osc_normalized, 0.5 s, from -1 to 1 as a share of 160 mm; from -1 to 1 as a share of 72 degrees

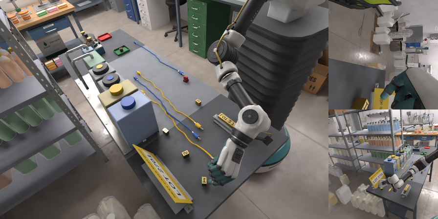R 351 -689 69, -36 -56 -74, 84 -54 0, 24, tips 15 20 125, 15 74 126, 6 43 74, -10 40 66, -22 39 60. Base. Camera 549 -867 685, -64 20 -74, 44 89 -14

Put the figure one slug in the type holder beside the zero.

[0.007, 0.001, -0.009, 0.002, 0.000, 0.004, 0.50, 0.000, 0.000, 0.000, 0.000, 0.000, 0.000, 0.000, 0.000, 0.000, 0.000, 0.000, 0.000, 0.000, 0.000, 0.000, 0.000, 0.000, 0.000]
